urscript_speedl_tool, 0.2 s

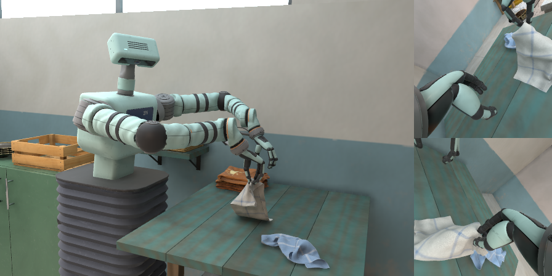R 169 353 1274, 1 100 0, 100 -1 2, 1, tips 11 28 105, 18 42 105, 3 40 105. L 237 346 1489, 0 100 -1, -74 0 68, 40, tips 13 -13 104, 18 -65 106, 4 -66 105. Base. Camera 1324, 0 16 99, 100 -3 0

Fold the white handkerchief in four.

speedl(in_tool([0.011, -0.028, -0.128, 0.02, 0.00, -0.10]), a=5) # right
rq_move(255) # right
set_thumb([0.000, 0.000, 0.000]) # right
set_index([0.000, 0.000, 0.000]) # right
set_middle([0.000, 0.000, 0.000]) # right
speedl(in_tool([0.000, 0.000, 0.000, 0.00, 0.00, 0.00]), a=5) # left
rq_move(128) # left
set_thumb([0.000, 0.000, 0.000]) # left
set_index([0.000, 0.000, 0.000]) # left
set_middle([0.000, 0.000, 0.000]) # left
set_base([0.000, 0.000, 0.00])
